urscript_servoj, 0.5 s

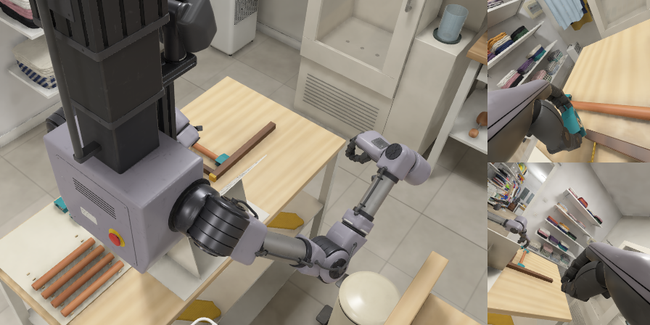R joints 39 27 88 87 -90 -49, 601 -248 1142, 17 47 -86, 29 81 50, 0, tips 15 41 124, 21 51 125, 5 49 125, -12 41 60, -27 39 55. L joints 9 1 91 -28 -71 47, 517 355 881, 3 5 -100, -71 -70 -6, 46, tips 15 -17 124, 23 -78 125, 5 -78 125, -12 -42 57, -28 -39 52. Torso joints 533. Base. Camera -467 -627 2231, 56 40 -73, 62 -78 5
servoj([0.6825, 0.4730, 1.5336, 1.5196, -1.5684, -0.8565]) # right
rq_move(255) # right
set_thumb([0.015, 0.041, 0.124]) # right
set_index([0.021, 0.051, 0.125]) # right
set_middle([0.005, 0.049, 0.125]) # right
set_ring([-0.012, 0.041, 0.060]) # right
set_little([-0.027, 0.039, 0.055]) # right
servoj([0.1485, 0.0147, 1.5814, -0.4956, -1.2353, 0.8222]) # left
rq_move(133) # left
set_thumb([0.015, -0.017, 0.124]) # left
set_index([0.023, -0.078, 0.125]) # left
set_middle([0.005, -0.078, 0.125]) # left
set_ring([-0.012, -0.042, 0.057]) # left
set_little([-0.028, -0.039, 0.052]) # left
set_torso([0.533])
set_base([0.000, 0.000, 0.0000])

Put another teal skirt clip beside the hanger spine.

set_thumb([0.015, 0.043, 0.123]) # right
set_index([0.021, 0.049, 0.124]) # right
set_middle([0.005, 0.048, 0.124]) # right
servoj([0.1949, -0.0094, 1.5347, -0.4373, -1.1612, 0.6830]) # left
rq_move(173) # left
set_thumb([0.015, -0.023, 0.124]) # left
set_index([0.023, -0.073, 0.125]) # left
set_middle([0.005, -0.074, 0.124]) # left
set_ring([-0.011, -0.041, 0.058]) # left
set_little([-0.027, -0.038, 0.053]) # left
